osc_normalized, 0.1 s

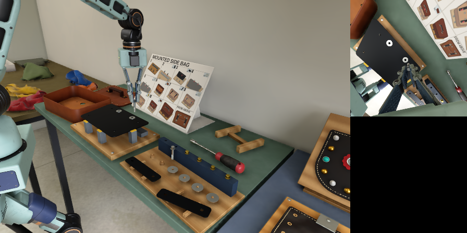R 469 127 167, -1 -1 -100, 100 -7 -1, 9. Base. Camera 276 -727 477, 36 84 -41, 92 -39 2

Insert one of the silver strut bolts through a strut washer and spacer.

[-0.027, 0.070, -0.003, 0.008, 0.001, 0.108, 0.99, 0.000, 0.000, 0.000]
